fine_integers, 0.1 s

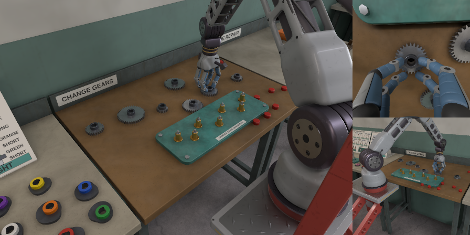R 814 -235 25, 1 0 -100, -1 100 0, 26, tips 18 -21 147, 18 22 147, -18 16 146, -18 -17 146. Base. Camera 169 477 608, 60 -50 -62, -64 -76 0
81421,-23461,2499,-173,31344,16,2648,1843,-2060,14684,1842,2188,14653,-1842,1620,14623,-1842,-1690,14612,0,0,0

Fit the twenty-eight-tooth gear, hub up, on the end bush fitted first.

81422,-23441,2398,-167,31333,32,826,1844,691,13430,1842,-1378,12850,-1842,-1584,12833,-1842,1513,12870,1,8,0
